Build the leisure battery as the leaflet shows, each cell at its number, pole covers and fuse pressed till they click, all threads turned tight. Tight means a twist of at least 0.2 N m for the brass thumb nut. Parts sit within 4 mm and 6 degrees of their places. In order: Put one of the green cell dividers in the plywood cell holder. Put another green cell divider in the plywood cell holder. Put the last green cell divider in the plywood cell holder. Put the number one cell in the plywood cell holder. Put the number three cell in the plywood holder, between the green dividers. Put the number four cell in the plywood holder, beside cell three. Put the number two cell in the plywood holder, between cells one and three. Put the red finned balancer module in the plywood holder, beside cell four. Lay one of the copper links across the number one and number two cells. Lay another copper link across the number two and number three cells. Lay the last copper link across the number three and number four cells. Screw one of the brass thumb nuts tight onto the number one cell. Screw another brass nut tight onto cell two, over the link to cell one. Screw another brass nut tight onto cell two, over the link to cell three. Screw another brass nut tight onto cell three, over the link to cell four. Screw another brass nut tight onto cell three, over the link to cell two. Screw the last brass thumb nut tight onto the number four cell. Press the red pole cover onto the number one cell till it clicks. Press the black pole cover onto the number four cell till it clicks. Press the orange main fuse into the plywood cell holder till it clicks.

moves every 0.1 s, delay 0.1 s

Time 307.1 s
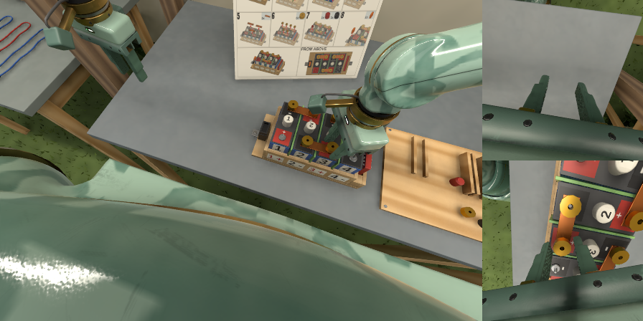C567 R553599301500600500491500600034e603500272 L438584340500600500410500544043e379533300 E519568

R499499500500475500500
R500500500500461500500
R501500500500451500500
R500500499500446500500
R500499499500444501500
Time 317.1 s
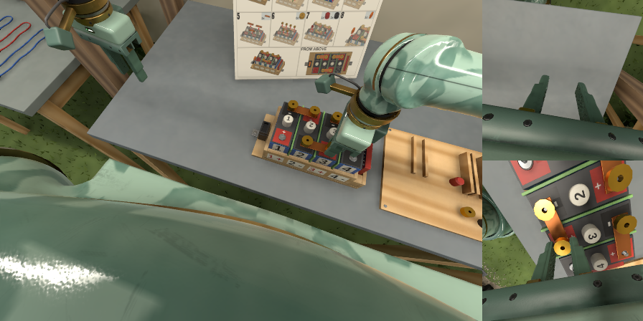C567 R553599301500600500550500587023e617541267 L438584340500600500410500544043e379533300 E519568

R500500500500544500500
R500500500500552500500
R500500500500556500500
R500500500500556500500
R500500500500556500500
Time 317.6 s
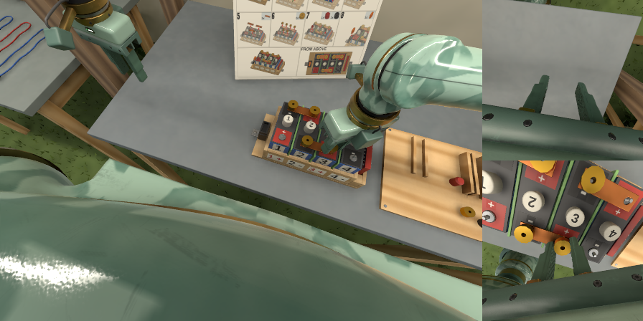C567 R553599301500600500599500516023e617536268 L438584340500600500410500544043e379533300 E519568

R500500500500557500500
R500500500500557500500
R500500500500556500500
R500500500500556500500
R500500500500556500500
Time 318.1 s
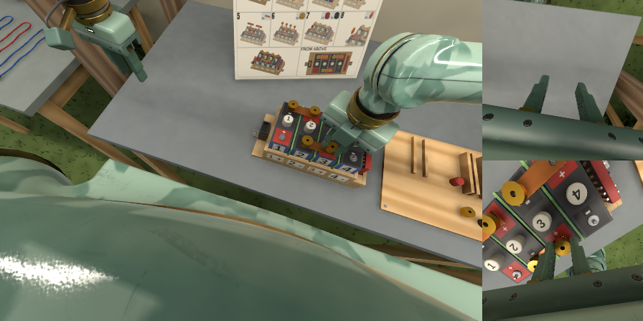C567 R553599301500600500563500423023e616528269 L438584340500600500410500544043e379533300 E519568

R500500500500556500500
R500500500500556500500
R500500500500556500500
R500500500500556500500
R500500500500556500500
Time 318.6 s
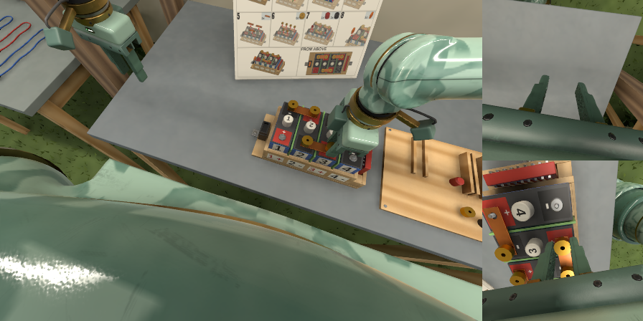C567 R553599301500600500465500406023e614521270 L438584340500600500410500544043e379533300 E519568

R500500500500556500500
R500500500500556500500e496489501
R500500500500556500500
R500500500500556500500
R500500500500556500500
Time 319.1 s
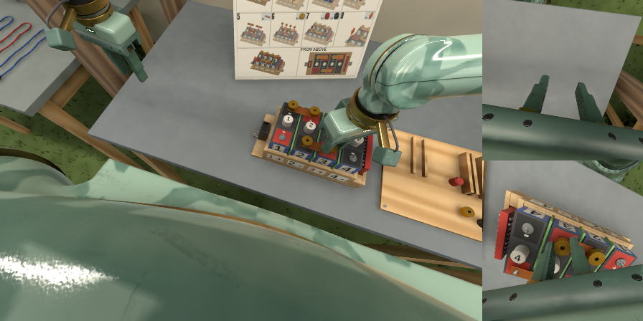C567 R553599301500600500402500482023e612514271 L438584340500600500410500544043e379533301 E519568

R500500500500557500500
R500500500500556500500
R500500500500556500500
R500500500500554500500
R500500500500545500500
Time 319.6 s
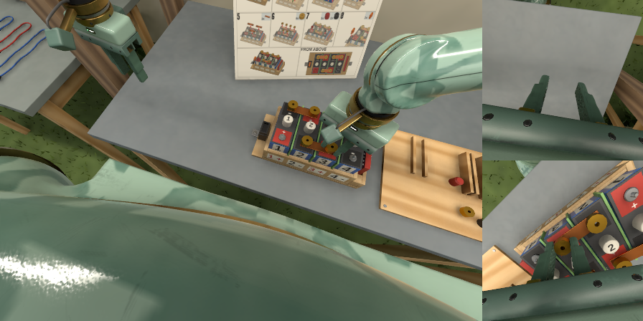C567 R553599301500600500435500576023e607506272 L438584340500600500410500544043e379533301 E519568

R500500500500533500500
R500500500500517500500
R500500500500506500500
hold
hold
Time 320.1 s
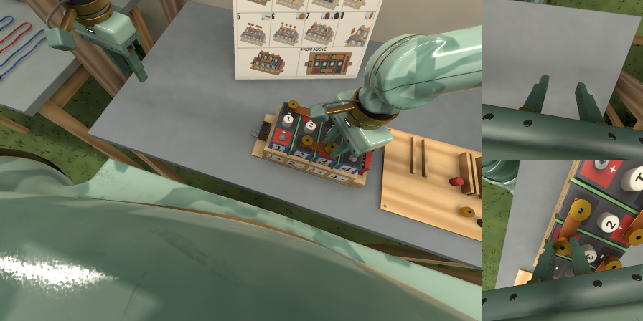C567 R553599301500600500470499595023e604502272 L438584340500600500410500544043e379533300 E519568

R500500500500500500511
hold
hold
hold
R500500499500491500500
R500500499500475500500
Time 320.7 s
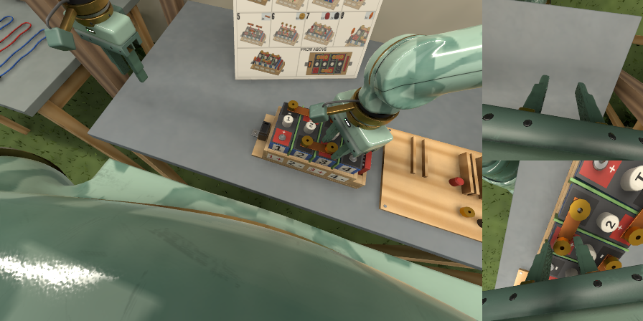C567 R553599301500600500470499595034e604502272 L438584340500600500410500544043e379533300 E519568

R500500499500461500500
R500500500500451500500
R500499500500446500500
R500499500500444500500
R500500499500444500500
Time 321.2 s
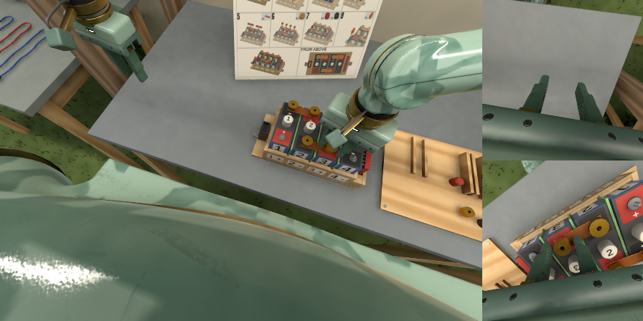C567 R553599301500600500414500551034e608508271 L438584340500600500410500544043e379533300 E519568

R500500500500444500500
R500500500500444500500
R500500500500444500500
R500500499501444500500
R500500499501444500500
